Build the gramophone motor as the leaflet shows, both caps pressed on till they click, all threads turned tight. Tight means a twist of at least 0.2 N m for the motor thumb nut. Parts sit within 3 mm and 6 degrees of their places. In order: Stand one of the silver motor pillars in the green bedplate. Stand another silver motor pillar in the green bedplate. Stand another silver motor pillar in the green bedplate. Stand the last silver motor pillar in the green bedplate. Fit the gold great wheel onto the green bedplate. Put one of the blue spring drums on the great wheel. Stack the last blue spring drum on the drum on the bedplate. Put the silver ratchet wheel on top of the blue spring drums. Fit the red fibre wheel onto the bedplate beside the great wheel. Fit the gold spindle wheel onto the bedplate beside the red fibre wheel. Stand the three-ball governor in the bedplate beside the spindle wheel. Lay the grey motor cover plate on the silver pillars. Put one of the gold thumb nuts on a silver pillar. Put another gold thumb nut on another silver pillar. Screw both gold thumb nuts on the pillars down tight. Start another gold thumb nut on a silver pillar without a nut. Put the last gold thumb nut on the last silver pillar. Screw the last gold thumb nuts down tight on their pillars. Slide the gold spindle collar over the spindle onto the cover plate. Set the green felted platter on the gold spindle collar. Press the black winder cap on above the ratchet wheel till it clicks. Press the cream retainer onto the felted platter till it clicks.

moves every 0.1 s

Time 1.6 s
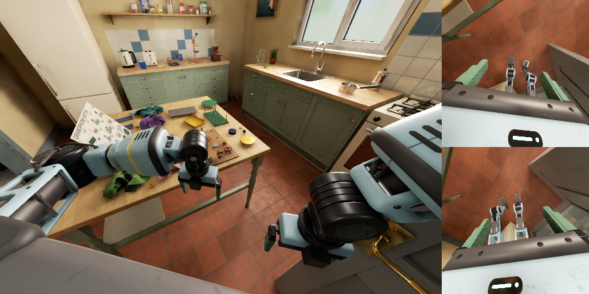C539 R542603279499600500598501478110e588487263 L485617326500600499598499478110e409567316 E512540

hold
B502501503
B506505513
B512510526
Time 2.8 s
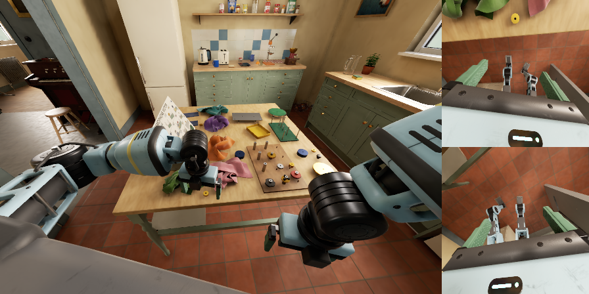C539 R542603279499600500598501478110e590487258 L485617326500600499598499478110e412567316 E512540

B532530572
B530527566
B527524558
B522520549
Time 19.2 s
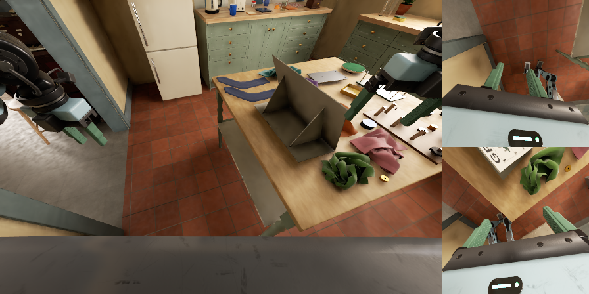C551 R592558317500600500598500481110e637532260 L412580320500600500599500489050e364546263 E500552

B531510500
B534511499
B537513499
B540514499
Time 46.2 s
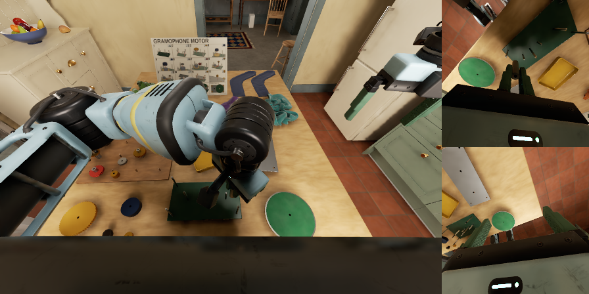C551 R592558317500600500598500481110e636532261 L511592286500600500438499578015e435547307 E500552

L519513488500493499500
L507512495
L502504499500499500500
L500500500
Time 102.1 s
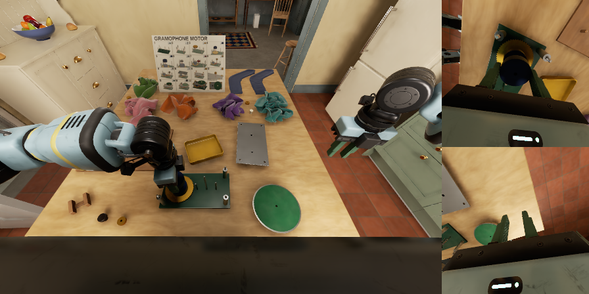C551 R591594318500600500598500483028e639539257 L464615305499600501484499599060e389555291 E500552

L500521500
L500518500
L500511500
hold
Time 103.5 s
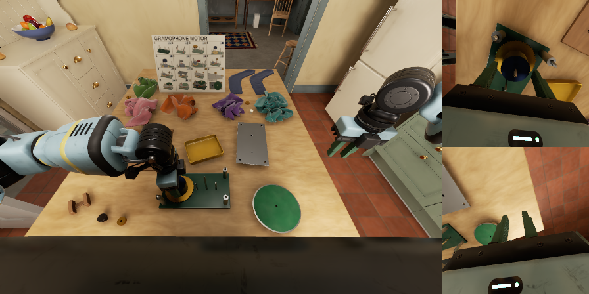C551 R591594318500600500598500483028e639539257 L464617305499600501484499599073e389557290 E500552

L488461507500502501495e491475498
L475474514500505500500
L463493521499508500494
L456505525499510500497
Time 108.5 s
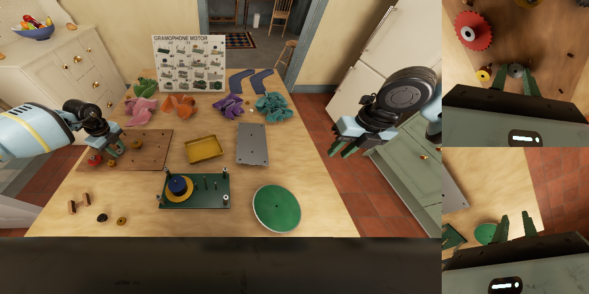C551 R591594318500600500598500483028e639539257 L393630348500600500535500594033e373556276 E500552

L502472498500501500500e495486497
L513465492500502500500e493482494
L527467484500504500500
L538476478500505500500
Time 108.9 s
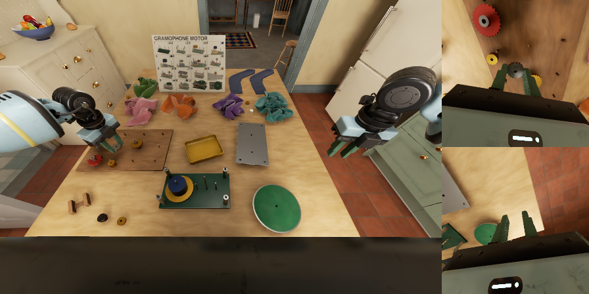C551 R591594318500600500598500483028e639539257 L399617344500600501539499592033e370550273 E500552

L543485474499506500500
L546490473499507500500
L547490473500507500500
L548490473500506500500
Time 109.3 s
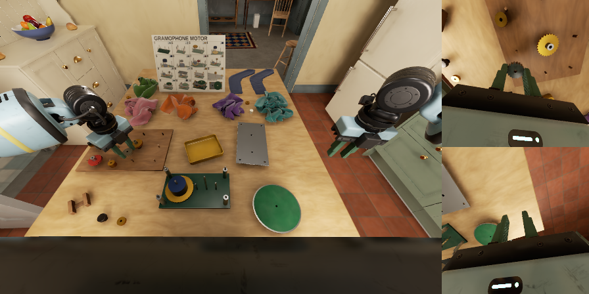C551 R591594318500600500598500483028e639539257 L418612332499600501547500588033e370549273 E500552

L548490473499506499500
L547491473499507499500e511498514
L546491473500507500500e513496516
L547490473500506500500e516497519
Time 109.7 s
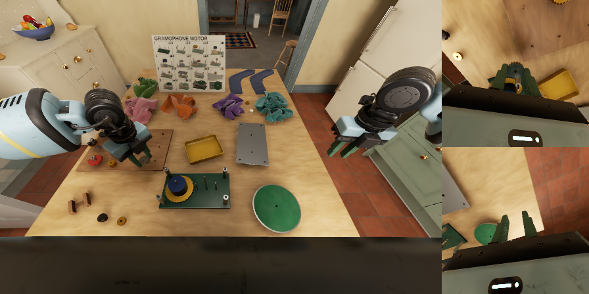C551 R591594318500600500598500483028e639539257 L439608320500600501556500583033e374548278 E500552

L547490473499506500500e519498522
L547491473499507500500
L545493474500507500500
L534502481500505500500
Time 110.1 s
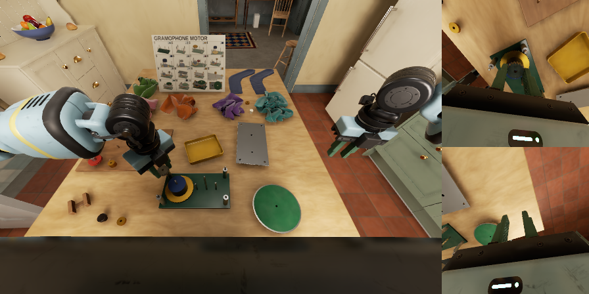C551 R591594318500600500598500483028e639539257 L456604309499600500563500578033e384547288 E500552

L520512489
L509511495500501499500
L502504498
hold
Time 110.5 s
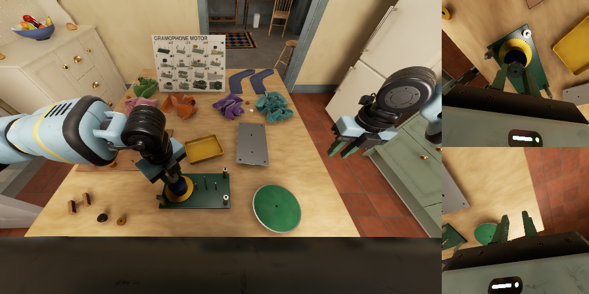C551 R591594318500600500598500483028e639539257 L464607305500600500566500575033e388550291 E500552

L500500500
hold
hold
L500507501499500500500
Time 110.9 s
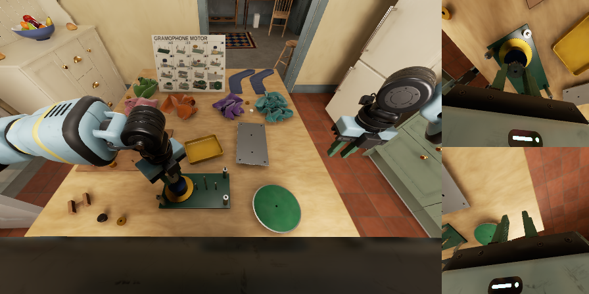C551 R591594318500600500598500483028e639539257 L464607305500600500566500575033e388550291 E500552

L500513501
L500512501
L500508501
L500507500
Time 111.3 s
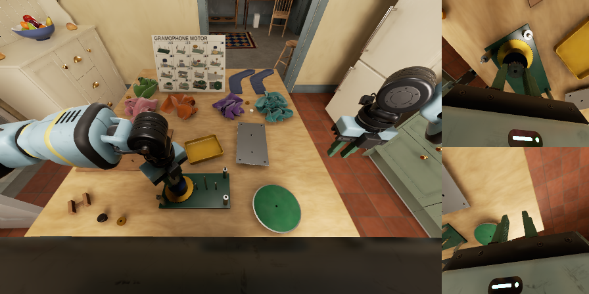C551 R591594318500600500598500483028e639539257 L464612305500600499566500575033e389553291 E500552

L500509500
L500513500
L500515500
L500510500
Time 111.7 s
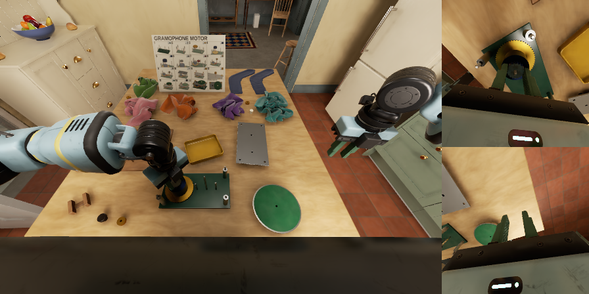C551 R591594318500600500598500483028e639539257 L464618305500600499566500575033e389555291 E500552

hold
hold
L500500500500500501513
hold
L500500501500500500500
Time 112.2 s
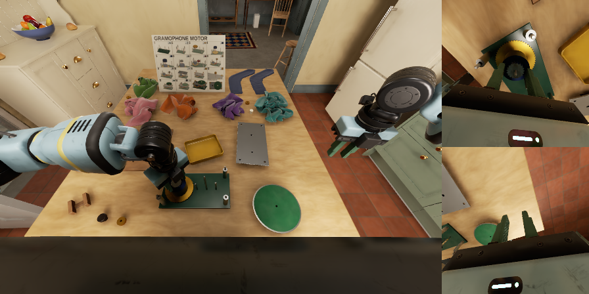C551 R591594318500600500598500483028e639539257 L464618305499600500566501575046e389556291 E500552

hold
L500500500
hold
hold
L500488500
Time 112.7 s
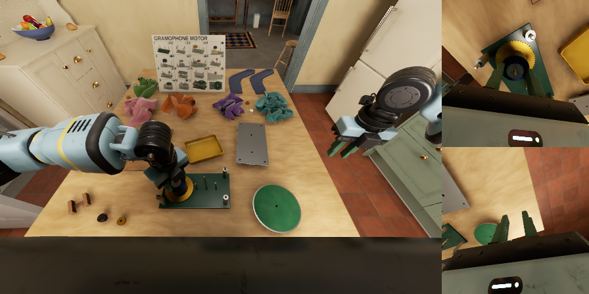C551 R591594318500600500598500483028e639539257 L464617305499600499566501575046e389556291 E500552

L498475500e497484501
L487469504500499500500
L473472508499498500503
L461486512499498500500
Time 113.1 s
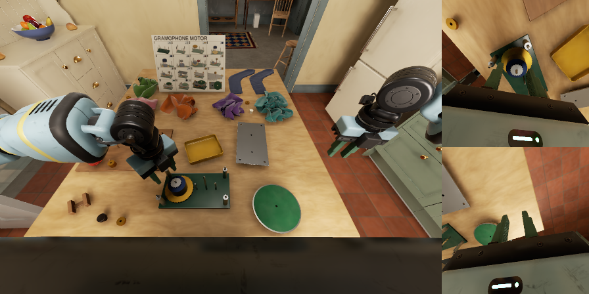C551 R591594318500600500598500483028e639539257 L456605308500600499564501577049e384549288 E500552

L454500515500498500500
L451507515500497500500
L451507516500497500500
L451507516500497500500e480497473
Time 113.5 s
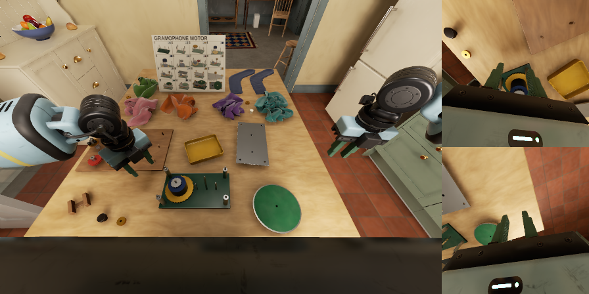C551 R591594318500600500598500483028e639539257 L435608315500600499561500579049e372548275 E500552

L451507516500497500503e482497474
L451507516e485497477
L452508515500498501500
L452507516501497501500
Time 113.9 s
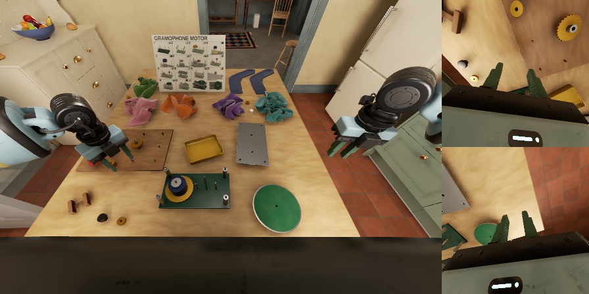C551 R591594318500600500598500483028e639539257 L417611321500600499559501581052e365547265 E500552

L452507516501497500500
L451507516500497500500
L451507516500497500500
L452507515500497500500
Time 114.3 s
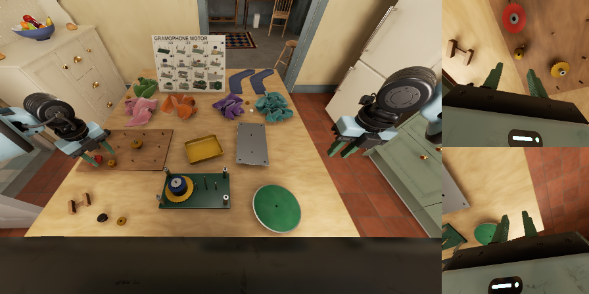C551 R591594318500600500598500483028e639539257 L393614330500600499555500584052e362548260 E500552

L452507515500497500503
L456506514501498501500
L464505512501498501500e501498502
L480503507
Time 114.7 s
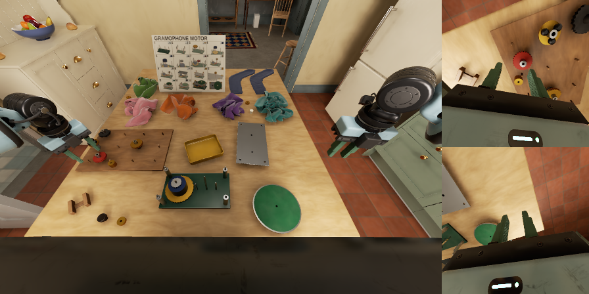C551 R591594318500600500598500483028e639539257 L375617335500600500551500586055e362548260 E500552

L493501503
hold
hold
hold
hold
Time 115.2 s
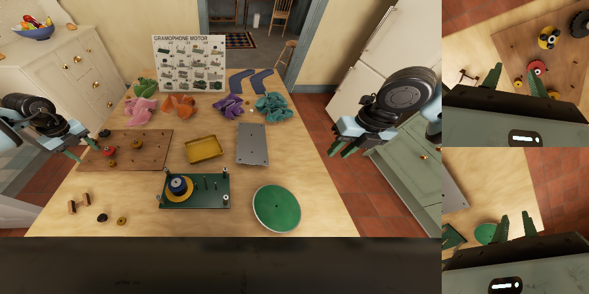C551 R591594318500600500598500483028e639539257 L375617336500600500552500586055e362548261 E500552

L504497505500500500494
L508496510
L514502518500500500494
L517510523
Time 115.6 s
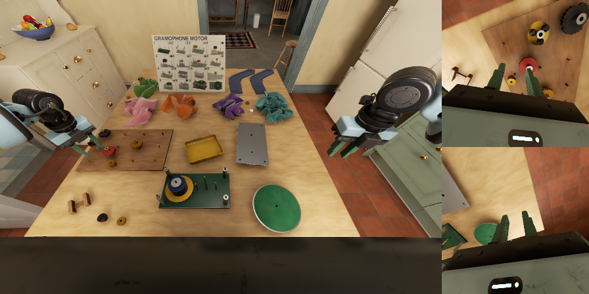C551 R591594318500600500598500483028e639539257 L379617341500600500552500586043e365548265 E500552

L516515522500500500494
L512515516
L506515509500500500494
L502514503
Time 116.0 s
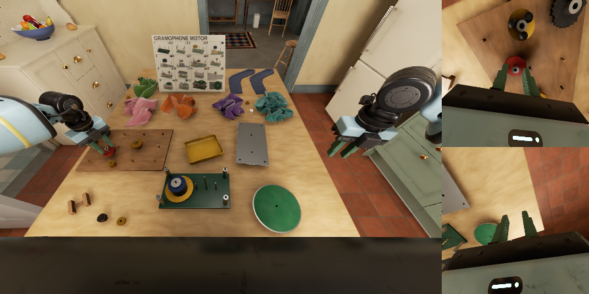C551 R591594318500600500598500483028e639539257 L383624347500600499551501586031e370552273 E500552

L500509500
hold
hold
L500500500500500500494
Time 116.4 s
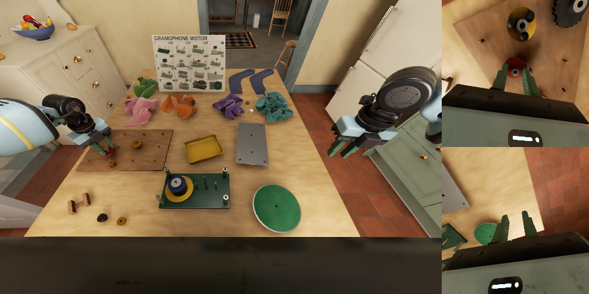C551 R591594318500600500598500483028e639539257 L383625347500600500552500586025e371553273 E500552

hold
L500500500500500500494
hold
L500500500500500500494
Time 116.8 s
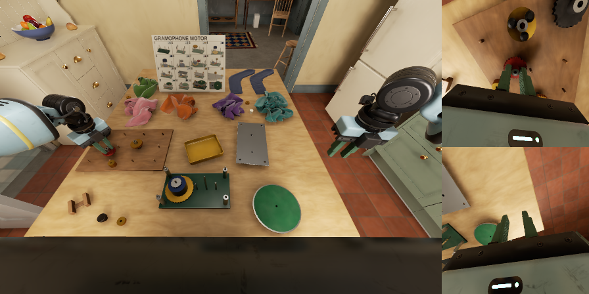C551 R591594318500600500598500483028e639539257 L383625347500600500552500586016e371553273 E500552

hold
L500500500500500500495
hold
L500500500500500500495
L500500500500500500504
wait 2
L500488500
L501474499
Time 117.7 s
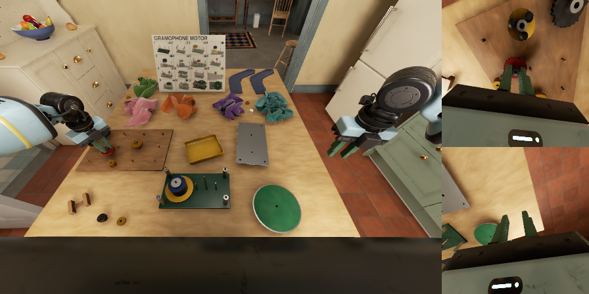C551 R591594318500600500598500483028e639539257 L383622347500600500552500586015e370552273 E500552

L507462497500499500500
L516460493500497500500
L529470488500494500500
L541484483500491500500
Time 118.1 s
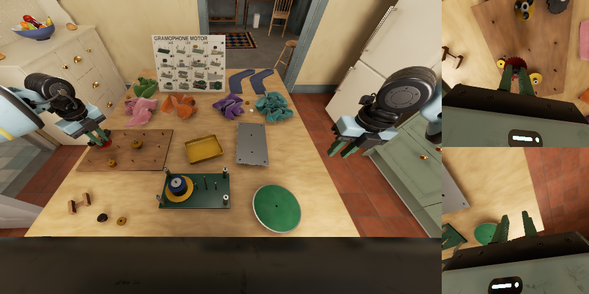C551 R591594318500600500598500483028e639539257 L393608343500600500546500589015e368547270 E500552

L547492481500490500500e499495499
L547494480500490499500e501495502
L548495480500490499500
L548496480499490500500
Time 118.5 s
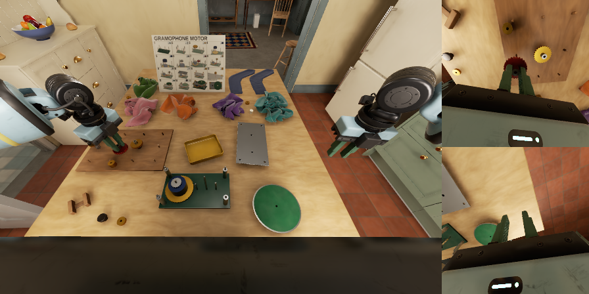C551 R591594318500600500598500483028e639539257 L413605334500600500532500595015e368546271 E500552

L548495480499490500500
L548495480500490499500
L548495481500490499500
L547495481500491500500e515498519
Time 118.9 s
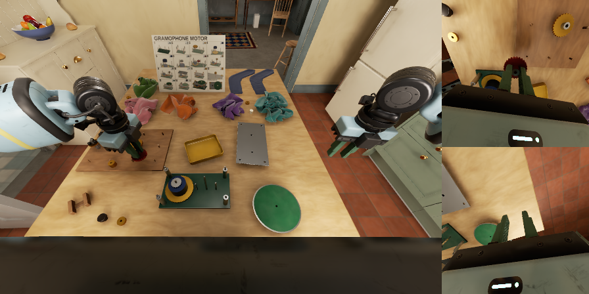C551 R591594318500600500598500483028e639539257 L434603325500600500517500599015e373546277 E500552

L547495480500491500500e518497521
L547495480500490500500e521499522
L548496480500490500500e524500524
L548496481500490499500
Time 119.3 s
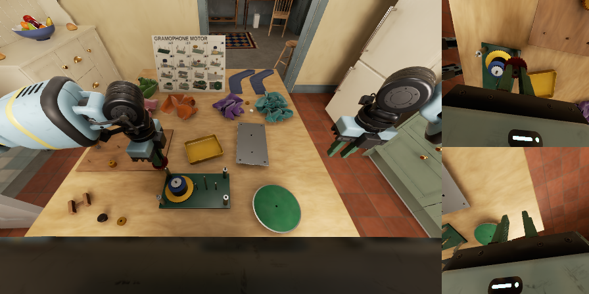C551 R591594318500600500598500483028e639539257 L455601316499600500503500600015e382545286 E500552

L547496480500490499500
L547495481500490500500
L545502482500490500500
L541511483500491499500
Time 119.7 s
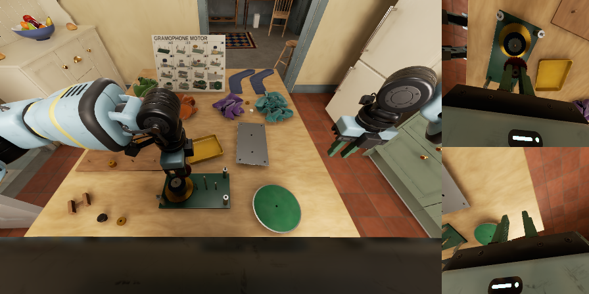C551 R591594318500600500598500483028e639539257 L475601307500600500488500599015e397546297 E500552

L527520488500494499500
L512523495e511510504
L503515499
hold
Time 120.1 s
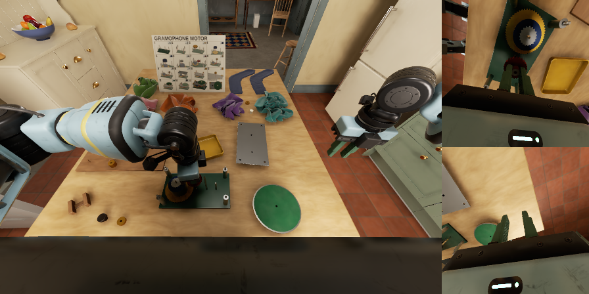C551 R591594318500600500598500483028e639539257 L480608305500600500484500599015e403551300 E500552

hold
hold
L500506500
L500512500
L500512500
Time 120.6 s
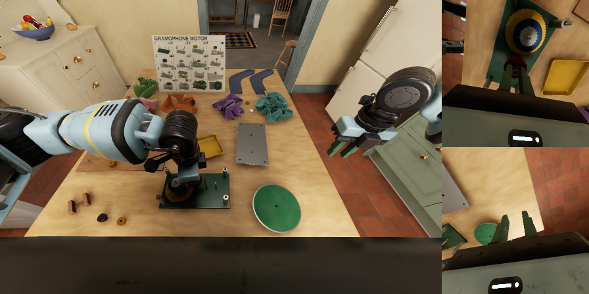C551 R591594318500600500598500483028e639539257 L480611305500600500484500599015e403552299 E500552

L499509500500500499500
L499507500
L500508500
L500514500
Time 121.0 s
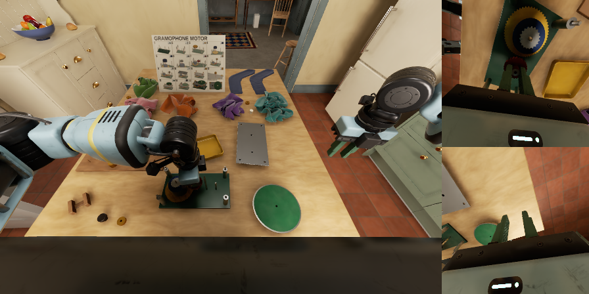C551 R591594318500600500598500483028e639539257 L480615305501600500484500599015e403554299 E500552

L500520500
L500522500
L500520500
L500511501
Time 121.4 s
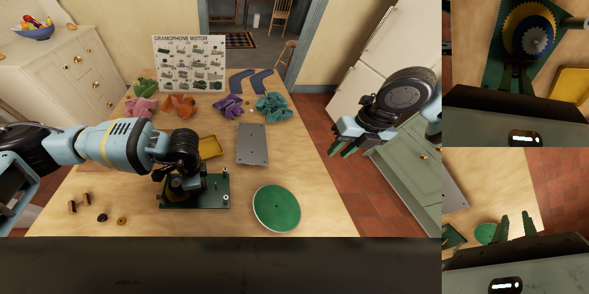C551 R591594318500600500598500483028e639539257 L480624305501600500484500599015e403559298 E500552

L500503500
hold
hold
L500500500500500500513
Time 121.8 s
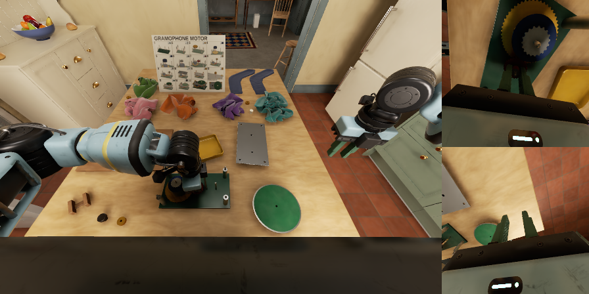C551 R591594318500600500598500483028e639539257 L480625305501600500484500599015e403560298 E500552

hold
hold
hold
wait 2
L500488500
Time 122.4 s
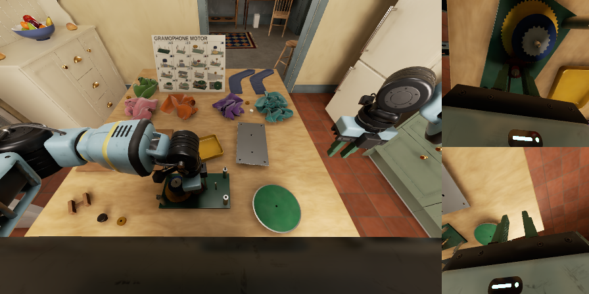C551 R591594318500600500598500483028e639539257 L480624304501600500484500599028e403560298 E500552

L500473500
L499461501
L496456503499500500503e496473502
L483465511499501500500
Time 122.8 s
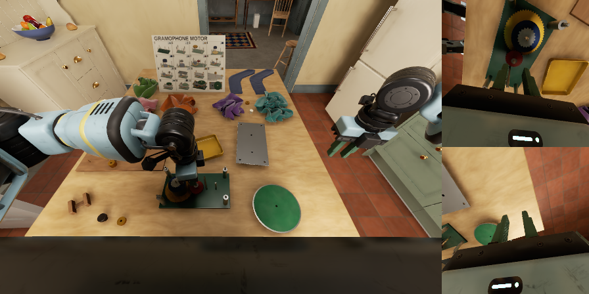C551 R591594318500600500598500483028e639539257 L479607306501600500484500599031e402552299 E500552

L470479521500503501504
L462495526500503501500
L459503528500503500503
L458507529500503500500
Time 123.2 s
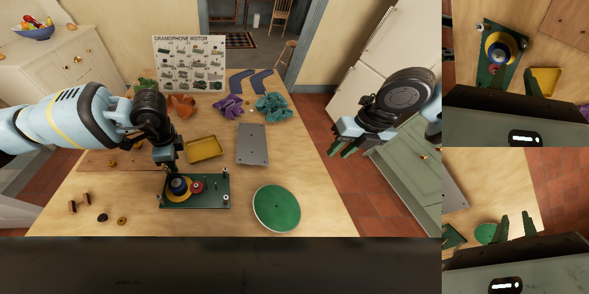C551 R591594318500600500598500483028e639539257 L462605318501600500489500599038e390548293 E500552

L459507529500503500504
L459507529500503500500
L459507529500503501503
L458507529500503501500
